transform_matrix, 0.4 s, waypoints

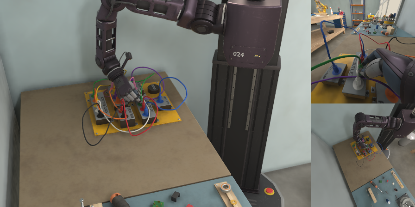R 176 -371 46, -18 61 -77, 95 31 2, 0, tips 14 34 103, 14 51 106, 6 38 52, -9 36 47, -18 35 43. Base. Camera 1349 -5 829, -81 -21 -55, -24 97 -1
matrix: -0.255 0.950 -0.181 0.176 0.726 0.312 0.613 -0.371 0.639 0.025 -0.769 0.046; gripper: 0.000; thumb: 0.014 0.034 0.103; index: 0.014 0.051 0.106; middle: 0.006 0.038 0.052; ring: -0.009 0.036 0.047; little: -0.018 0.035 0.043
base: 0.000 0.000 0.000

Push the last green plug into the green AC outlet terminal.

matrix: -0.250 0.950 -0.188 0.174 0.727 0.312 0.612 -0.371 0.640 0.016 -0.768 0.045; gripper: 0.005; thumb: 0.013 0.025 0.105; index: 0.013 0.053 0.105; middle: 0.006 0.037 0.060; ring: -0.008 0.034 0.053; little: -0.017 0.032 0.048
